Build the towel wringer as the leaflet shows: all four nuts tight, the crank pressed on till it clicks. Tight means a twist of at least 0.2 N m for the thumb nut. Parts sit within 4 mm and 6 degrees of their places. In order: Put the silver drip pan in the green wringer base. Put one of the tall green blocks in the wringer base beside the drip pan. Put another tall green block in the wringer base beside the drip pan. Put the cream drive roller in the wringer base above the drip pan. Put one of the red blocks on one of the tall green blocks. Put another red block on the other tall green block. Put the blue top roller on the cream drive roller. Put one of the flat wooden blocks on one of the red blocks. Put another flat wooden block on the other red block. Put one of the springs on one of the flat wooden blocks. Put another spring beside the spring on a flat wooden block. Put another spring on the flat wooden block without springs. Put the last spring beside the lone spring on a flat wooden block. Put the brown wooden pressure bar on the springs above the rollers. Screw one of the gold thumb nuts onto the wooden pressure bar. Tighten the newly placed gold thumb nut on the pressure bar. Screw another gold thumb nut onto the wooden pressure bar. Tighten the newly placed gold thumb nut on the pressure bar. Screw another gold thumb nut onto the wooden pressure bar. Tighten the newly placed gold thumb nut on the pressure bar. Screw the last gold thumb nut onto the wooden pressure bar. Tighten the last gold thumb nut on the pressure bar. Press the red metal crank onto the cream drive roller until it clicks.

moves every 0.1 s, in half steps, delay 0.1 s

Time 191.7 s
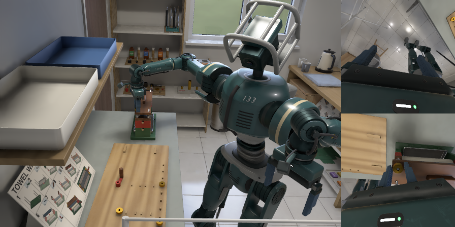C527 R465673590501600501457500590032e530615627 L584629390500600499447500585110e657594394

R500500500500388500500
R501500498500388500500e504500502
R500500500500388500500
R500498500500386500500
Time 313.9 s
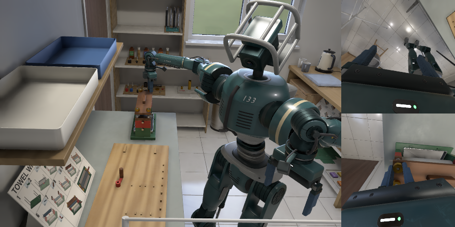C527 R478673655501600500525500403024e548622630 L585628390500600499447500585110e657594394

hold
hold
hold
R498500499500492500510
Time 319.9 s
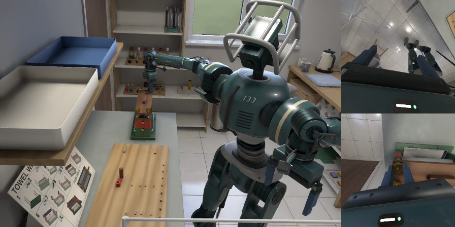C527 R478673655501600500523500403024e548622630 L585628390500600499447500585110e657594394

hold
R498498499500504500500
hold
R498500499500498500510
R498500499500492500508
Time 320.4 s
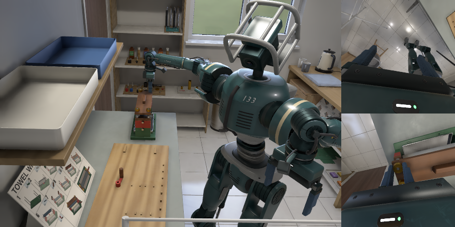C527 R478673655501600500503500400024e548623630 L584628390500600499447500585110e657594394

R500500500500480500500
R502500501500444500500
R502500501500410500500e497498501
R500500500500392500500
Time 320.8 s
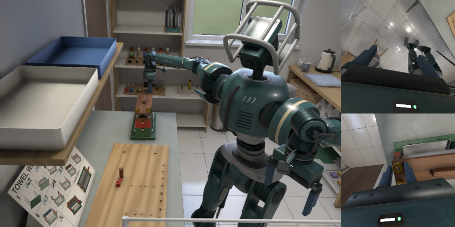C527 R478673655501600500522500402032e548622630 L584628390500600499447500585110e657594394

R500500500500388500500e500498500
R500500500500386500500
R500500500500386500500e497496501
R500500500502386501500
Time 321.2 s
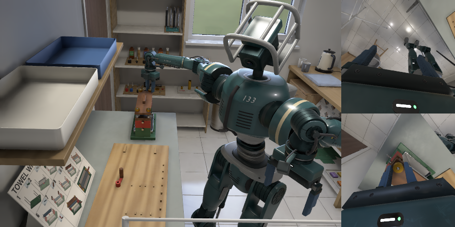C527 R478673655501600500586499448032e548621630 L584629390500600499447500585110e657594394

R500500500502388501500e502498501
R500500500500388500500
R500500500500386500500
R500500500500388500500e497496501
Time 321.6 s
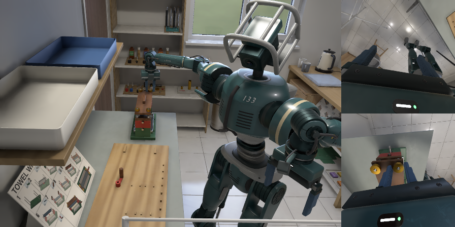C527 R478673655501600500596499528032e548620631 L584629390500600499447500585110e657594394

R500500500500388500500
R500500500500388500500e500502500
R502500501500386500500
R500500500500386500500
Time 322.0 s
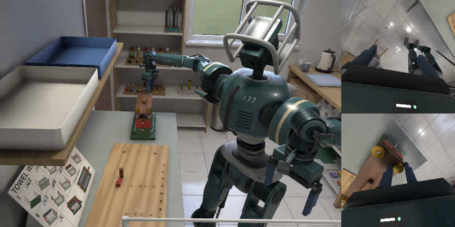C527 R478673655501600501544499590032e548619631 L584629390500600499447500585110e657594394

R500500500500388500500e500496500
R500500500500388500500
R500500500500388500500e500502500
R500500500500386500500
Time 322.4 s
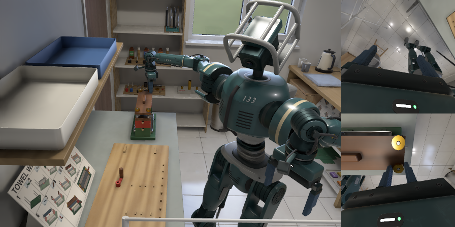C527 R478673655501600500464500593032e549618631 L584628390500600499447500585110e657594394

R500500500500386500500
R500500500500386500500e500498500
R500500500500388500500
R500500500500388500500e500500500
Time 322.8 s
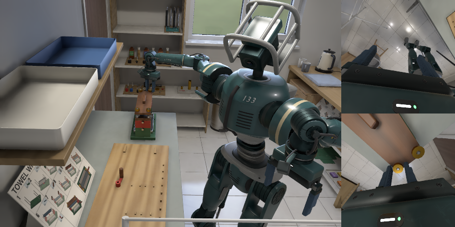C527 R478673655500600500407500536032e549617631 L584629390500600499447500585110e657594394

R502500501501386498500
R500500500501386498500e496500500
R500500500500394500468
R500500500500428500500
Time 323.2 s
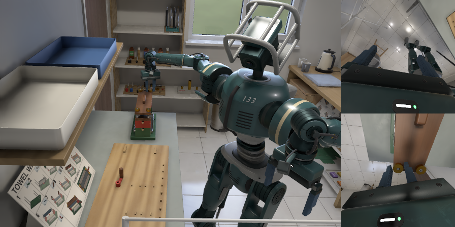C527 R478673655501600501410501456032e549617631 L584629390500600499447500585110e657594394

R500500500500470500500
R498500499500528500500
R498500499500578500500e498508499
R498500499500602500500
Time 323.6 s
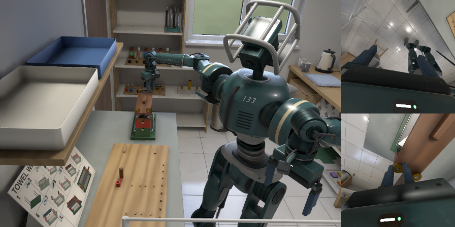C527 R478673655501600501423501436024e549616631 L584628390500600499447500585110e657594394

R498500499500606500500
R498500499500606500500e498506499
R498500499500606500500
R498500499500606500500
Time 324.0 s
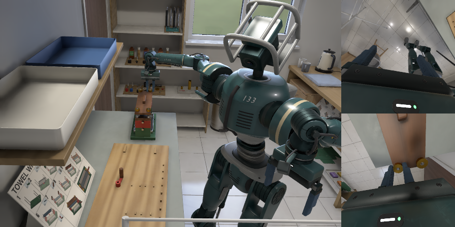C527 R478673655501600501400501506024e548617631 L584628390500600499447500585110e657594394

R498500499500606500500e503502499
R498500499500606500500
R498500499500604500500e503504499
R498500499502604501500
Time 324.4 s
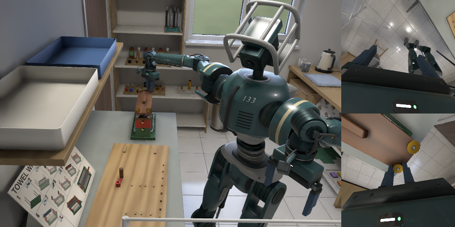C527 R478673655501600500433501575024e548618631 L584629390500600499447500585110e657594394

R498500499502606501500e500504500
R498500499500606500500
R498500499502606501500e503508499
R498500499502606501500
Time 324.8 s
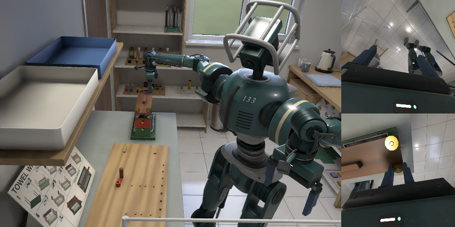C527 R478673655501600500504500600024e548618631 L584628390500600499447500585110e657594394

R498500499500606500500
R498500499500606500500e498506499
R498500499502598501500
R498500499502562501500
